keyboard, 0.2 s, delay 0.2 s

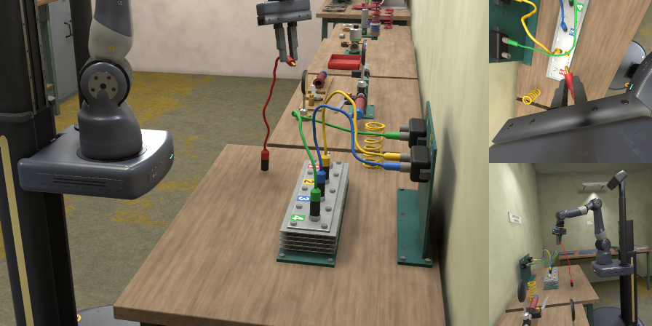R 97 317 1447, 12 98 -19, -93 4 -36, 14. Base. Camera 659, 0 37 93, 100 0 0

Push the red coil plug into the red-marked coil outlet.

> d38 f8 w19 k1 q8 l1 x14
